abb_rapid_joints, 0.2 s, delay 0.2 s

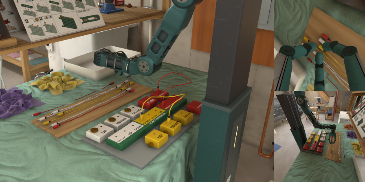R joints -4 21 71 -78 -99 -85, 487 -172 933, 0 -62 -78, 14 78 -61, 16, tips 0 -16 152, 14 8 152, -14 8 152. Torso joints 770. Base. Camera -465 1075 1549, 53 -74 -42, -81 -59 2
MoveAbsJ [-3.7,20.7,71.0,-78.3,-98.8,-84.8], vmax, fine, tool0;
g_MoveTo 15.6;
Set_thumb [0.0,-16.1,152.0];
Set_index [13.8,8.0,152.4];
Set_middle [-14.1,8.1,152.2];
Set_torso [770.1];
Set_base [0.0,0.0,0.0];

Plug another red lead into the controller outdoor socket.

MoveAbsJ [-5.8,26.3,54.9,-83.6,-98.0,-80.4], vmax, fine, tool0;
g_MoveTo 16.1;
Set_thumb [0.0,-16.2,152.0];
Set_index [14.3,7.9,152.5];
Set_middle [-14.6,8.0,152.3];
Set_base [0.2,0.0,0.0];
